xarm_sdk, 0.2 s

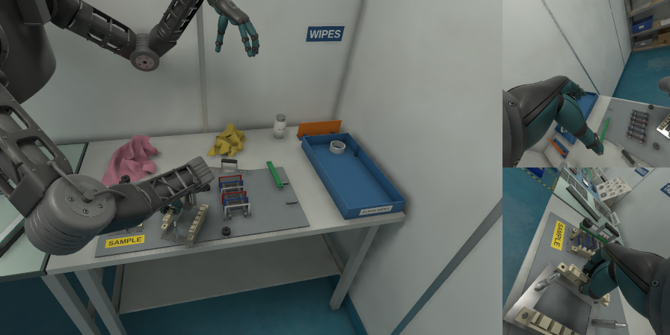R 334 -135 858, 7 17 -98, -91 42 0, 11, tips 15 34 124, 24 60 125, 6 60 125, -10 42 56. L 567 96 1271, 1 -15 -99, -74 66 -10, 96, tips 15 12 123, 21 -106 124, 4 -106 125, -13 -107 122. Base. Camera 406 -808 1568, 20 75 -63, 98 -21 5
right.set_servo_cartesian([333.9, -134.6, 857.5, 179.8, 10.7, -115.0])
right.set_gripper_position(101)
right.move_thumb(15.2, 33.9, 123.8)
right.move_index(23.6, 60.3, 125.3)
right.move_middle(6.3, 60.3, 124.9)
right.move_ring(-9.9, 42.2, 56.2)
left.set_servo_cartesian([566.7, 96.1, 1270.8, -174.1, -6.0, -132.4])
left.set_gripper_position(850)
left.move_thumb(15.0, 12.0, 123.1)
left.move_index(21.1, -105.6, 124.2)
left.move_middle(4.0, -106.2, 125.3)
left.move_ring(-12.6, -106.9, 121.5)
base.move(0.0, 0.0, 0.0)

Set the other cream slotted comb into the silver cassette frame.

right.set_servo_cartesian([334.1, -136.8, 856.5, 178.9, 10.0, -114.6])
right.set_gripper_position(0)
right.move_thumb(16.2, 46.7, 119.9)
right.move_index(22.6, 53.7, 123.3)
right.move_middle(5.4, 53.7, 122.1)
right.move_ring(-9.9, 41.4, 56.6)
left.set_servo_cartesian([566.7, 96.0, 1270.8, -174.1, -6.0, -132.4])
base.move(0.1, 0.0, 0.0)
